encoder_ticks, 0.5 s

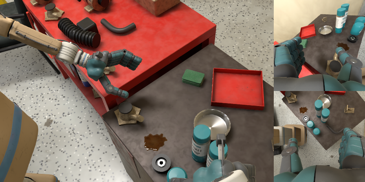R joints 59 1 64 33 -112 29, 626 11 391, -3 39 -92, 100 1 -3, 156, tips 0 -96 181, 43 93 184, 14 93 184, -14 93 184, -43 93 184. L joints -48 56 109 24 8 101, 316 502 212, 88 -10 -46, -22 -95 -20, 120, tips 0 75 181, 43 -71 184, 14 -71 184, -14 -71 184, -43 -71 184. Torso joints 643. Camera 561 -241 1136, -17 58 -80, 98 11 -13
2719,2057,2781,2429,777,2379,156,0,-96,181,43,93,184,14,93,184,-14,93,184,-43,93,184,1504,2684,3286,2317,2142,3196,120,0,75,181,43,-71,184,14,-71,184,-14,-71,184,-43,-71,184,643

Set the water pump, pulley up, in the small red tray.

2718,2057,2782,2429,776,2380,156,0,-96,181,43,93,184,14,93,184,-14,93,184,-43,93,184,1525,2728,3336,2487,1942,2919,117,0,73,180,43,-70,184,14,-70,184,-14,-70,184,-43,-70,184,643
